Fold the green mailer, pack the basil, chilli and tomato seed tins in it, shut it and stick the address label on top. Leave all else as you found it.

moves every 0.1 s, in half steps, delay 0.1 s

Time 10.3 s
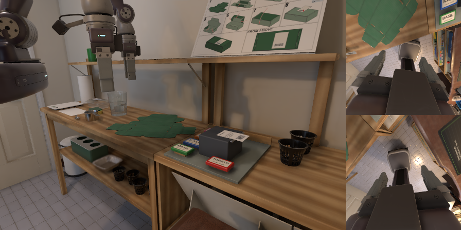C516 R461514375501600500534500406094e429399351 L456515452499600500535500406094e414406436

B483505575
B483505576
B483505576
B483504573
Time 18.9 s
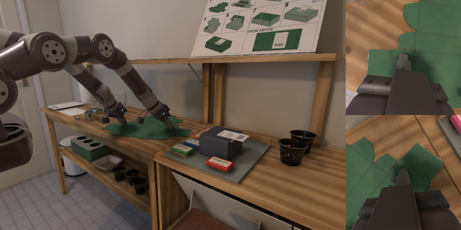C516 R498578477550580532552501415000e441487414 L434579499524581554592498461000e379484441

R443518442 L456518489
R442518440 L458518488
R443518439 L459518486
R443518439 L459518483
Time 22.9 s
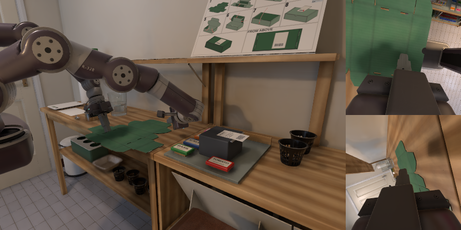C516 R497563460463541583517591463000e466506383 L427575457532591472435500424000e370473443

hold
hold
R496498500
hold
R496498500
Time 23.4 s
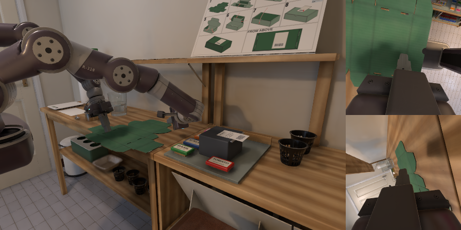C516 R497564461463541583517591463000e466506384 L427575457532591472435499424000e370473443

hold
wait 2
L500506496500500500540
L503514492500500500540
L501518493500500500540
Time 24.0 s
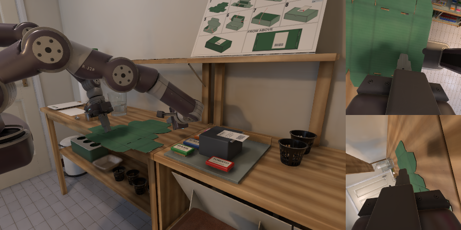C516 R497564461463541583517591463000e466506384 L427575457532591472435499424000e370473443

L499518498502500499540
L498516501504500495535
L497514499507500492500
L498508496515500485500
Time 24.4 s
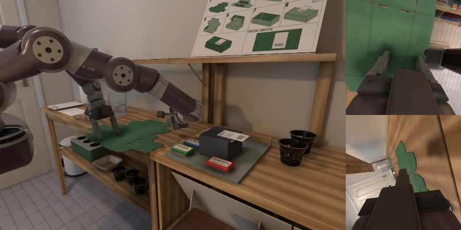C516 R497564461463541583517591463000e466506384 L428579456533591473435501424075e371476443

L498506496524500481500
L496508497528500476500
L496508497528500476500
L496508497526500480500
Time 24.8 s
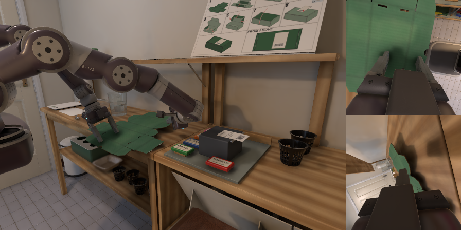C516 R497564461462541583517591463000e466506384 L428581456546588487437523426075e366476437

L496508497524500481500e474518473
L498508496521500480500e493506486
L496508497520500483500e501504493
R496498505503500501500 L496508500521500484500e505504497
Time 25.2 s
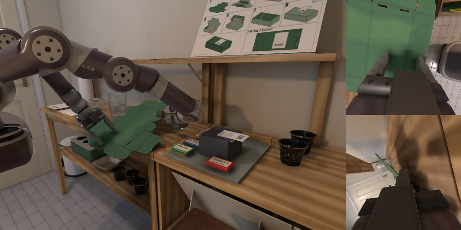C516 R497563461463541583517591463000e466506384 L428582456560580503442546432075e359479431

R476496528514500506500 L496508502513500491500e516500505
R457498556526500511500 L496506502505498497500e515498508
R451500566530500514500
R454500563530502514500 L498504501497500504500
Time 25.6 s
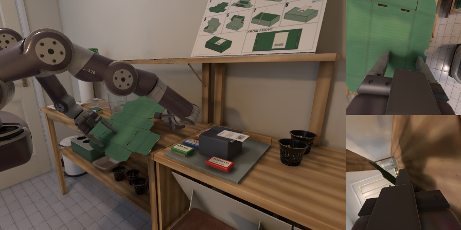C516 R492563467461531587513595472000e464510386 L427582456566574512447558438075e360479430

R470498538520502508500 L498502501486500512500
L500500500476500519500
R498498501 L501498502472500524500
L502500504470500525500
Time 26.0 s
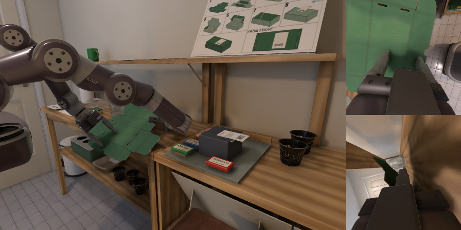C516 R486564475460516590507599485000e462517390 L427582456560580505443548433075e365475434

L502500504470500525500
R497496499 L504502503468500526500
R493488495501494502500 L504506503468500526500
R488478490501490502500 L501508502472500524500
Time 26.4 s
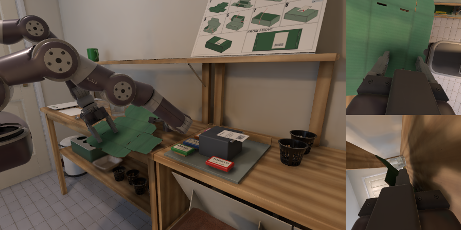C516 R486563475460516590507599486000e462517390 L427580456545588486436521426074e376467446

R487474489503490501500 L501514502479500520500
R487476489503490501500 L500516500486500512500
R489486492 L499516498
R495494498
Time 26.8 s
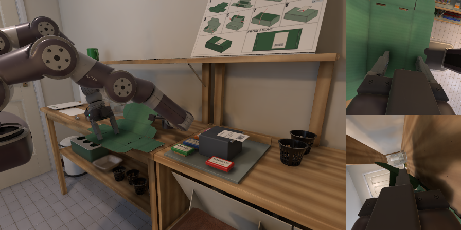C516 R484560473455514588507599487000e463514390 L428580456534591474435503424074e381468451

hold
hold
R486486498496480497500
R471474492493462495500
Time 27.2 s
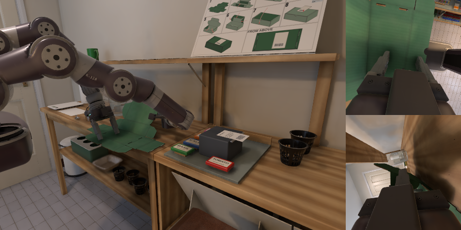C516 R483559472453514587507599488000e463514390 L428580457534590474435502424074e381468451

R461478486487456489500 L498514496496500505500
R457488478482456482500
R455502474479458477500 L497514495
R454516472477460474500
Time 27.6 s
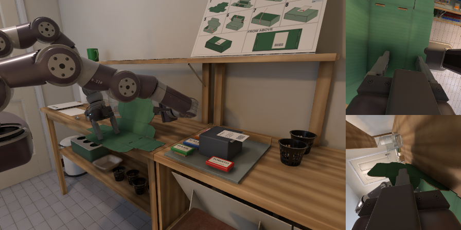C516 R477555469431527568520596482000e465514393 L428580457533591474436501424075e381468451

R450538479475464470500
R451550485474470464500
R452560489474482459500
R455558492475494457500
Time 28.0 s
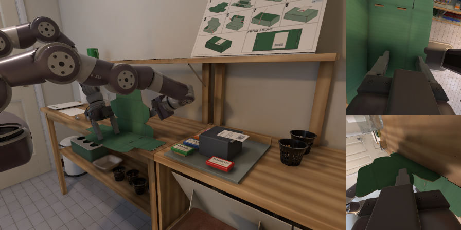C516 R469560464426553542546585474000e461509398 L428580457533591474436502423075e381468451

R461540482474512459500
R463524477478526466500
R464522469486522478500
R469526471492512493500
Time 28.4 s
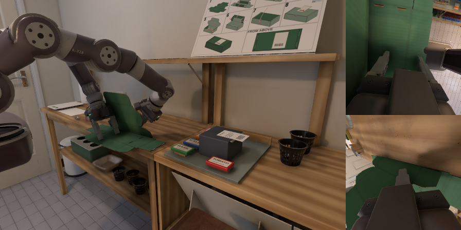C516 R461569462448578535565563457000e449491398 L428580457533591474435501424075e381468451

R499520494497506504500
R533512519501504511500
R560508529506506512500
R574508525509506513500
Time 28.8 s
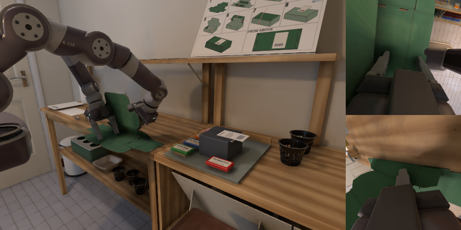C516 R460571460453580537564560452000e449491397 L427580457533591474435502424075e381468451

R574508511511504512500
R564512498510502511500
R540508495508500507500
hold
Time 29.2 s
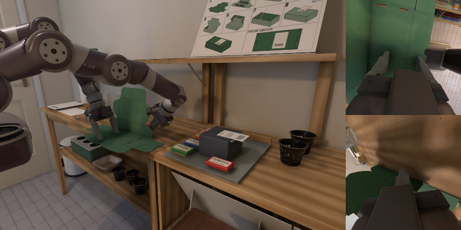C516 R476574463446572543556569455000e459506397 L427580457533591474435501424074e381468451

R503500501502502499500
hold
hold
hold
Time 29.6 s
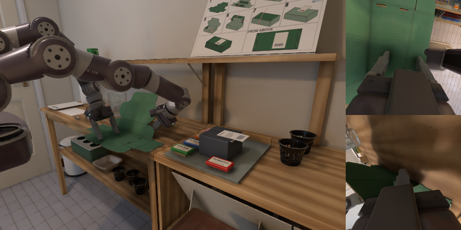C516 R478574463445571544555571456000e461508397 L427580457533591474435501424074e381468451

hold
hold
R503500501
hold
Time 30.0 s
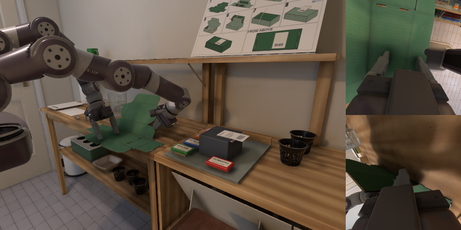C516 R478574463445571545555571456000e461508397 L427580457533591474435501424074e381468451

hold
hold
R501502479
R499504460
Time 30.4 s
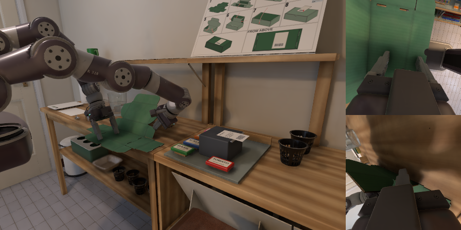C516 R478574463445571545555571456000e461508397 L427580457533591474435501424074e381468451

R494504454
R482502457500500500500
R473498469501506493500
R466494482503512485500
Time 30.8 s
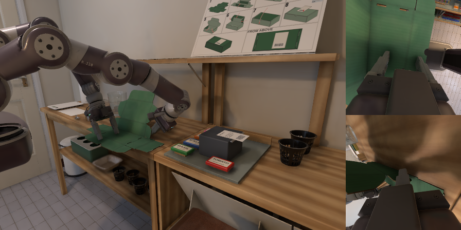C516 R477575454446571545555571456000e460502392 L427580457533591474435501424074e381468451

R464490492505516475500
R467490497505520466500
R466492500503518462500
R465496502500516462500
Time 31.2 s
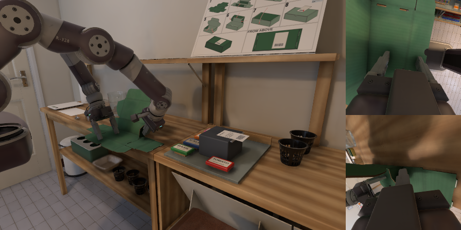C516 R470574452466577554561562451000e448486387 L427580457533591474435501424074e381468451

R465502511498514461500
R468506521496512462500
R476508531495508469500
R485510540496504475500
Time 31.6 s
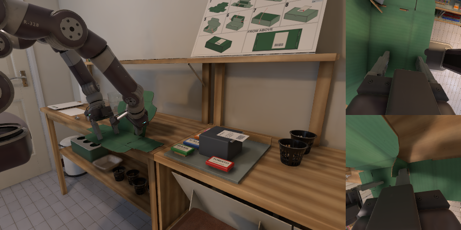C516 R463574453493583556570544444000e433478385 L427580457533591474435501424074e381468451

R493510542496502484500
R493504535497500490500
R483486502
R471466466503500501500
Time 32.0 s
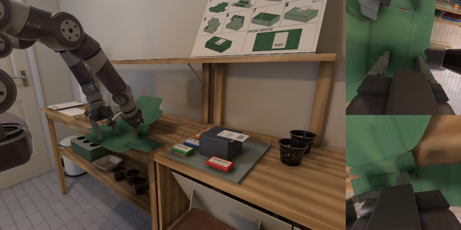C516 R460576462509584553574529440000e429478391 L427580457533591474435501424074e381468451

R462460436508502503500
R457466423512502501500e448480410
R457486430509502500500e462478436 Le505514502
R461502446505502502500e481474472
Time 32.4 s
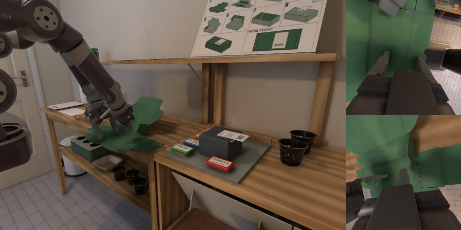C516 R452569450510581557574532441000e420472377 L427580457533591473435501424074e381468451

R463508456503500501500e494468492
R458514450503500501500e498468501
R447522437e497472506
R446524436502500499500 L498504496496500502500
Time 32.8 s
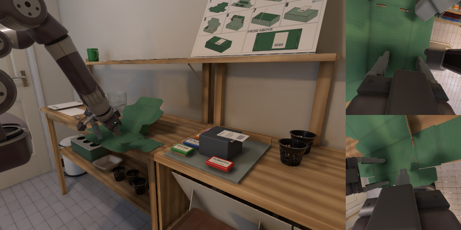C516 R442570438511579560573534441000e416466372 L427580457533591474435501424075e381468451

R453522445501500497500 L499486498496496502500
R469514462 L497476499
R484504482 L497482499498498501500
hold
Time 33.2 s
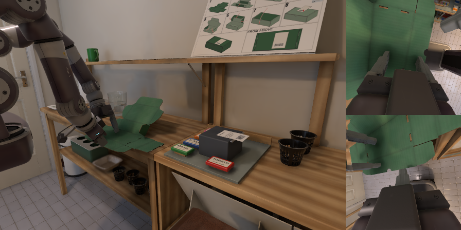C516 R433575426512579560573534441000e415463373 L427578457533590473437500423075e380466450

hold
L500498500
hold
hold
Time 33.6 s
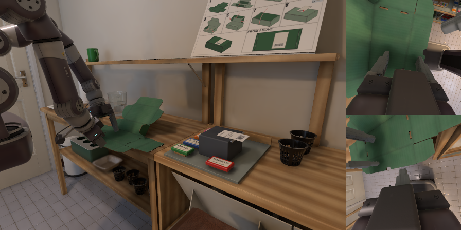C516 R432575426512579560573534441000e415463373 L427577457533590473437499422075e380465450

hold
R497498499
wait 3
R496524500502500499500e516518530 L519500515500500500460e499500498
R495550503e527538556 L538498530500500500460e516524510
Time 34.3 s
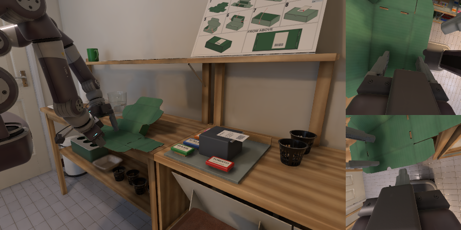C516 R432575426512579561573534441000e415463373 L428577457533590473437499422072e380465450

R498558505502500499500e527550556 L553500540500500500463e521530514
R499552503e520548542 L556500543e522534516
R497532499 L542506532e518534513
L526510520e514528510
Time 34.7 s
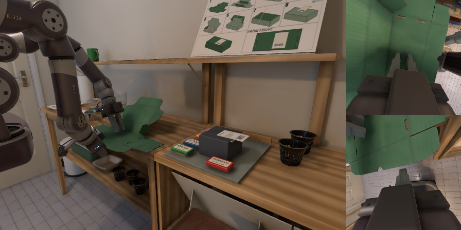C516 R432587427512578561573534441000e420472384 L439578466532591473437499422020e384472453

L514512509e510522506
L504514503e506516503
L499514498500498500500e502510504
R501500502502502499500 L497512499e502508504
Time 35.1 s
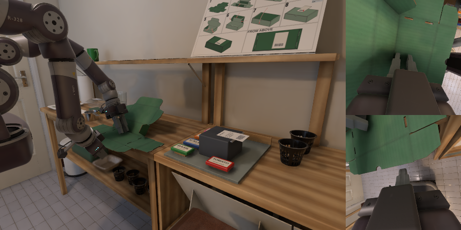C516 R431587427512578561574534441000e421474385 L442580468533591473437500422020e386476455

R514506518504502495500 L495514494e503506501
R523508531508504494500 L493514490e502502499
R508492525510504493500e492506511 L493516490
R487470509510504493500e481484510 L493520490e504508500
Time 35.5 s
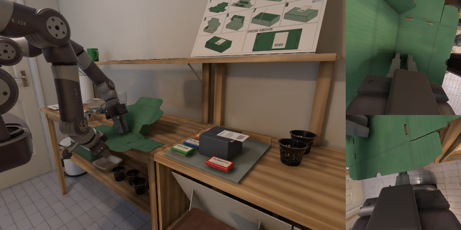C516 R435588431516575564573534441000e421476386 L442580468534590474438500422020e386476455

R482452505506502495500
R494448510
R507448521502500499500e492454489 Le504512500
R515452533e501458497 L493520490e504512498
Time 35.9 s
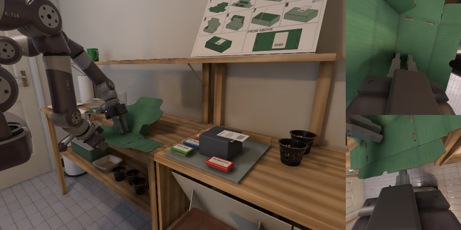C516 R432579432519573566573534441000e417470385 L442580468534590474438501422020e386476455

R520460546499498503500
R522470554497498504500
R524482555496496505500
R526492554494496505500
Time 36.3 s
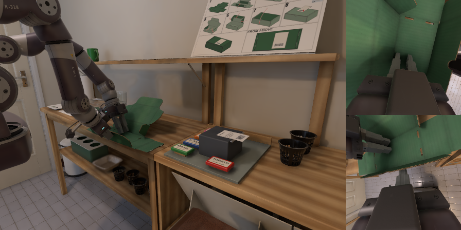C516 R436572439518574565573534441000e418463385 L442580468534591474438501422020e386476455

R528500549494498505500
R526506536495498503500
R516500501500498500500
R506494463504500498500
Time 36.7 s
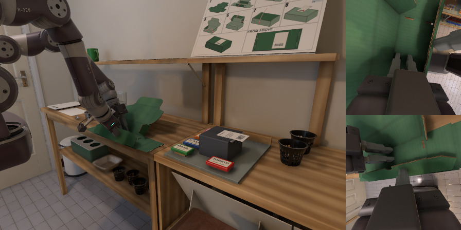C516 R441573448513578561573534441000e422464390 L442580468534590474438501422020e386476455

R502496438505502497500
R503500433505502497500
R509508435504502498500
R512516437504502500500
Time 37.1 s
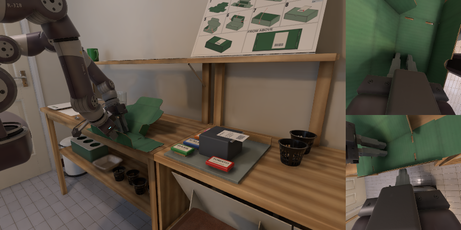C516 R441572436515576564574535442000e423462384 L442580468534590474438501422020e386476455

R513518443505502502500
R513518452504502500500
R508512473502502499500
hold
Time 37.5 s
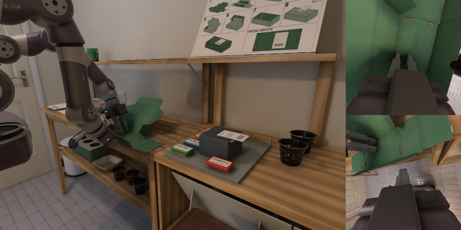C516 R445576424515573566573537442000e429465379 L442580468534590474438501422020e386476455

hold
R497498499500500500500
R499498498
hold
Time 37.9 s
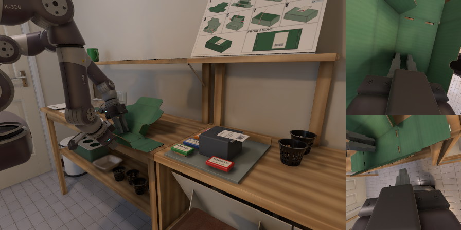C516 R445576424515573566572537442000e430465379 L442580468534590474438501422020e386476455

R503500501
R518500504
R536502508
R544502511
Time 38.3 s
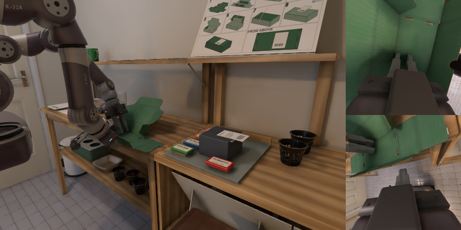C516 R446576424515573566573537442000e431466379 L442580468534590474438501422020e386476455

R542502512
R537498519496498502500
R531496524494496505500
R519492533488494511500
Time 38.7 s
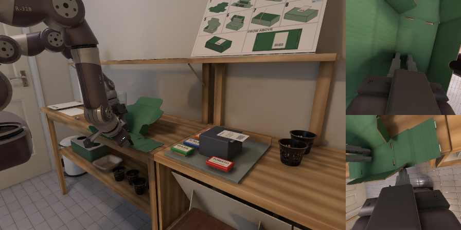C516 R455577427514574566573537442000e436467380 L442580468534590474438501422020e386476455

R511488537482492514500
R502484539482492514500
R500482538482492514500
R495482539482490514500
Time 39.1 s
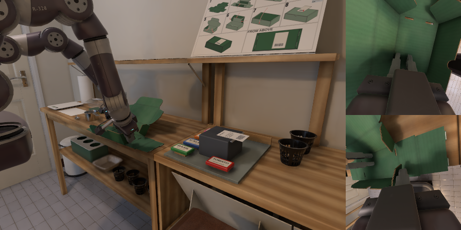C516 R458574436501583556572538442000e439463385 L442580468534590474438501422020e386476454

R490486537481490515500
R476492528480490513500
R462498518478490509500
R455504508482494505500
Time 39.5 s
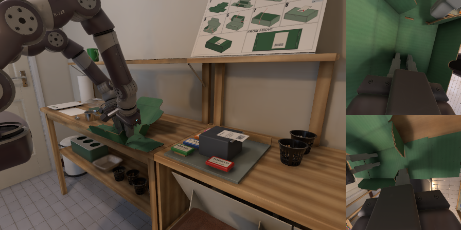C516 R455572443489590542573536442000e441459394 L442580468534591474438500422020e386476454

R454508502488496502500
R459508499491498500500
R466504500496496497500
R485496515503480485500
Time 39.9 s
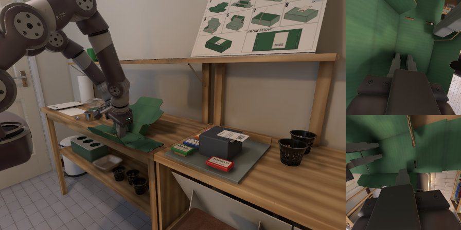C516 R446574443487593533574531441000e436458399 L442580468534590474438501422020e386476454

R504490534508464473500
R512488541510458468500
R513486538509460470500
R508490523506476481500
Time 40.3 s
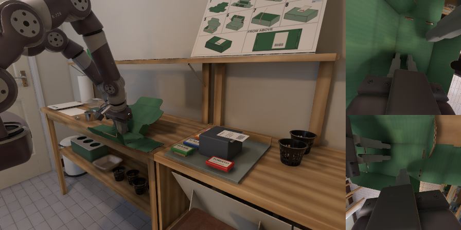C516 R446572450497593536592517464000e432458400 L442580468534590474438501422020e386476454

hold
hold
hold
hold
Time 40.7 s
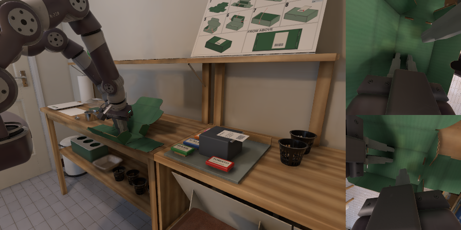C516 R447571452499593537595512471000e431458401 L442580468534590474438501422020e386476454

hold
R500498500
hold
R500500500
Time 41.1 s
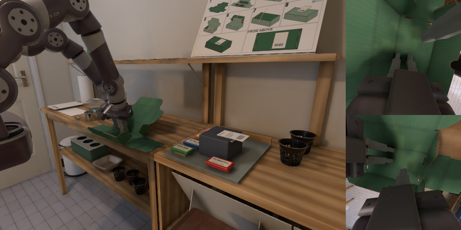C516 R447571452499593538595513470000e431458401 L442580468534590474438501422020e386476454

hold
hold
R497502506504472498535
R494504514506444495500
R494506519507426492500
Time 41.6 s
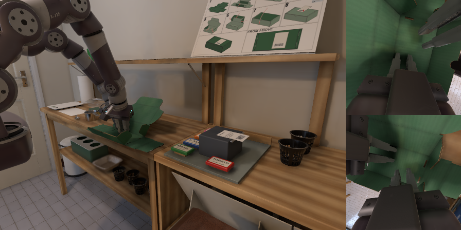C516 R447572453495592539598512485033e431458401 L442580468534590474438501422020e386476454

R492508520509418491500
R491508521509414491500
R491508518509420491500
R495518512506438495500
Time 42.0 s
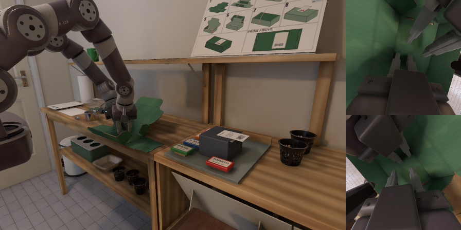C516 R445574458478591535589504545035e436464403 L442580468534590474438501422020e386476454

R497526506505462497500
R497526504504482498500
R498520501 L491516491
R500518500 L485492497495492503500
